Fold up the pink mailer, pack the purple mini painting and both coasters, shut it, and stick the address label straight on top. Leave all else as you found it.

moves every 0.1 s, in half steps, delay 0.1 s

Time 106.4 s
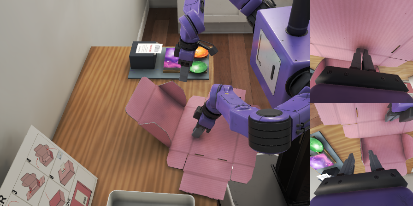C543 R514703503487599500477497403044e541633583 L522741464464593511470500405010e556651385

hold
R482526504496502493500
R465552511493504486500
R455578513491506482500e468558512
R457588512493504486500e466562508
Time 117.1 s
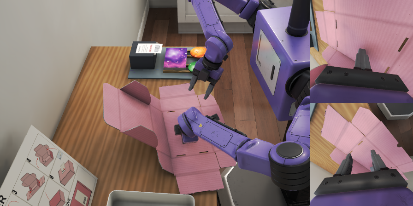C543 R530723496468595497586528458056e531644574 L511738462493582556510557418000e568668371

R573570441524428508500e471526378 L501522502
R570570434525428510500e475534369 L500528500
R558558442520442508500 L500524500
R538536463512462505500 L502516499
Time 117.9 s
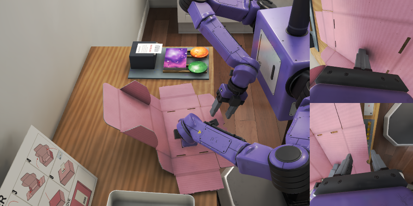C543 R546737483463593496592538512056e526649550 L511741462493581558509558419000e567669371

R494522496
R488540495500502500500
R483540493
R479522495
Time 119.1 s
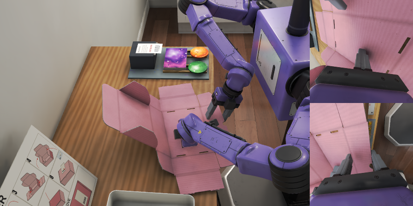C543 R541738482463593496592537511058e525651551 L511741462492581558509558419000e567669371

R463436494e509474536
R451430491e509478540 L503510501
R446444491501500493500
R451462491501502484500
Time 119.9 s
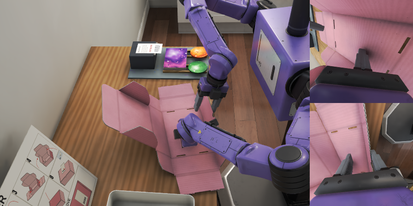C543 R529726481476597497596524512057e526650562 L511741462492581557510558419000e567669371

R435508490496500524500
R435518490496500533500
R440524492495500530500
R450528494497500521500
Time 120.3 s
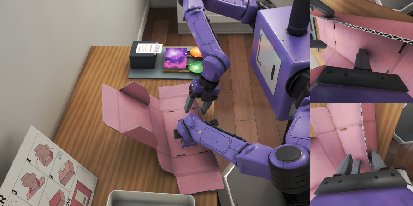C543 R518728479462592495592539511057e525652561 L511741462492581558509558419000e567669371

R465524497
R484514499500500504500
R517490503502500490500e501500506
R548472507504500476500e504490512
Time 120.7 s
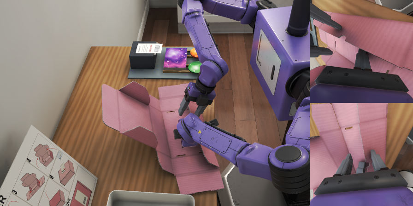C543 R516729479460592495591540511056e525653560 L511741462492581558509558419000e567669371

R583474510505500462500e504490512
R603482513505500457500e504492507
R602476521504500467500e509482509
R589460525e514468515
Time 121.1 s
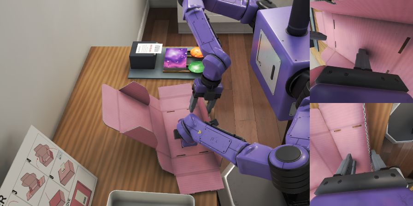C543 R530726481480598497597520512056e526651562 L511741462492581558510558419000e567669371

R557462521
R531476513
hold
R503498501502500499500
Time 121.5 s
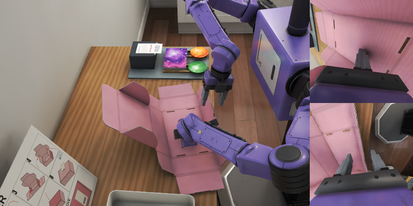C543 R538721484483598497598518512056e527647564 L511741462492581558509558419000e567669371

hold
hold
hold
R507500523492528484460
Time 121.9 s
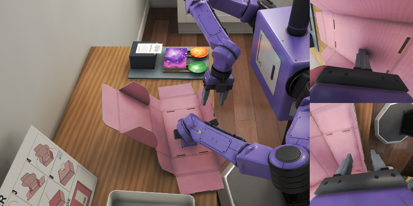C543 R538721483483598498598518512056e527647564 L511741462492581558509558419000e567669371

R517500547482556469460e510518587
R523506569474578457460e520530626
R524512575472586453484e530544641
R522518576472588453500e545552648
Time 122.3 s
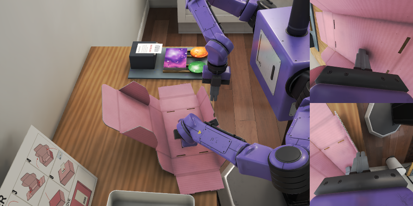C543 R541721493499599489597498475000e530651580 L511741462492581558510558419000e567669371

R521520574472588453500e563560652
R514526573475586450500e577566645
R509532572476584447500e592572635
R498538568477582445500e604578623
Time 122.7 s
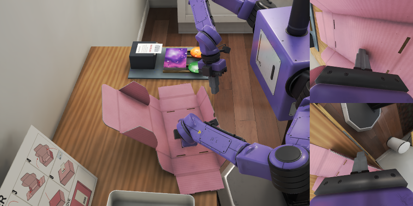C543 R544725505516594469569467436000e542661604 L511741462492581557509558419000e567669371

R492542564477582445500
R487546564475582445500
R481546561475580454500
R464540540478558482500
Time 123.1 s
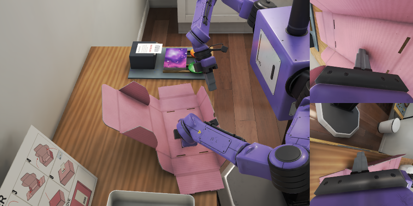C543 R542732515523581446520442421000e562673621 L511741462492581557510558419000e567669371

R445530516484534513500
R428520494492516533500
R418512483498510537500
R415502473504506522500
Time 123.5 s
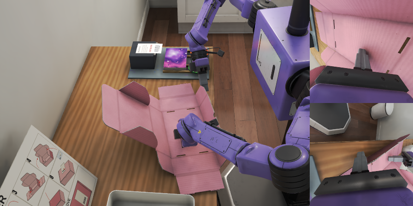C543 R532736517506578438514437423000e568675623 L511741462492582557509558419000e567669371

R414500462512504505500
R425496448521502489500e383470431
R438494435528500479500
R464488428531500473500
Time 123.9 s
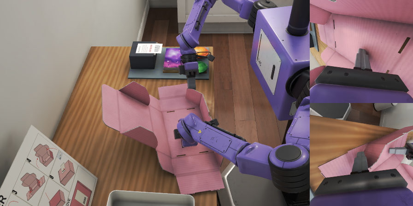C543 R520736510507583445511445417000e551671614 L511741462492582557510558419000e567669371

R486490427530500470500
R505502424526498467500
R522514422520498468500e425488394
R537522421513498473500e441500409
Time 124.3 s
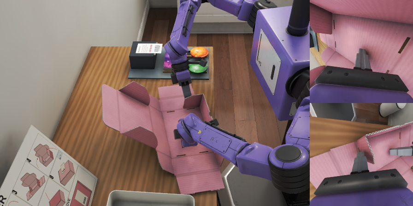C543 R519735498523588459503457410000e535665597 L511741462492581557510558419000e567669371

R546522426507500483500e458508429
R543516447502500490500
R532510471
hold
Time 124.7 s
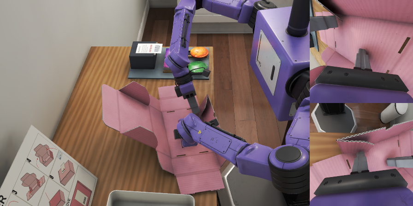C543 R526738488530587461500460409000e529666587 L511741462492581558510558419000e567669371

R504500498498500501500
R480486505499500507500
R453470514497500517500
R418450528497500526500
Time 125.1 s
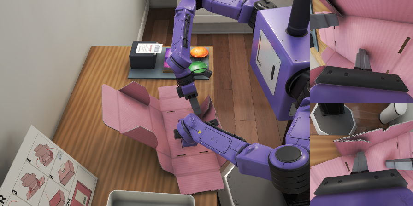C543 R524737488528588461501459409000e530665588 L511741462492581558510558419000e567669371

R390438539496500533500e522472531
R374436556499500534500e526480538
R369442570502500530500e525486537
R364454572506500521500e514490520
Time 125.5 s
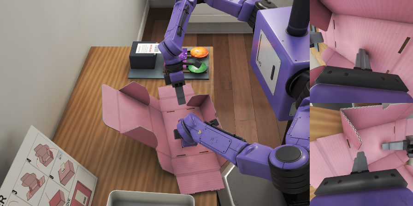C543 R506727497511591460509459409000e534661594 L511741462492581558510558419000e567669371

R358464564508500512500e496496493
R350476553511500504500e477504462
R349488542510500497500
R369518528509500491500
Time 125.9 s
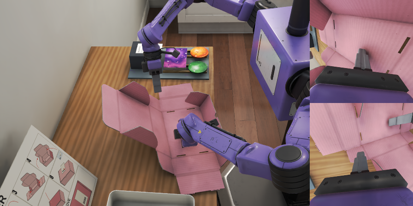C543 R482722507507593464511464407000e532661590 L511741462492581557510558419000e567669371

R400548514505500488500
R446574504504500489500
R487584502503500492500
R533568504e504526518
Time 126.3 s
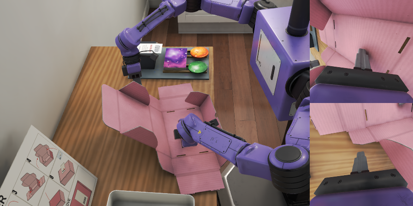C543 R470731509514593467509465407000e526666580 L511741462493581558510558419000e567669371

R566546507e515512544
R585524509e527502563
R593512507
R596504499499500503500
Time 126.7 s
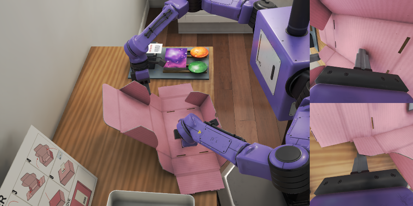C543 R481736510513593467508466406000e530667589 L511741462493582557510558419000e567669371

R597502489496500506500
R592502470492500515500
R581502453489498523500e524494535
R561502438486498530500e513498518
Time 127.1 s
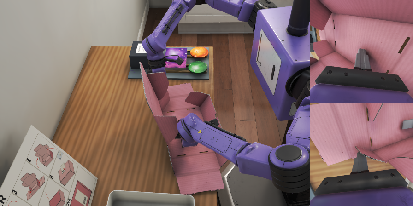C543 R497735506504593463512462408000e535664597 L511741462492582557509558419000e567669371

R539496429481498534500e504504509
R517504422485498537500
R500514415488498535500
R481522413494500528500
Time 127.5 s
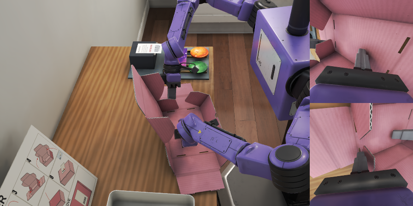C543 R501736495488589456520459411000e534664595 L511741462492582557509558419000e567669371

R470522417496500518500
R467516438
R472512462
R481506485e492510484
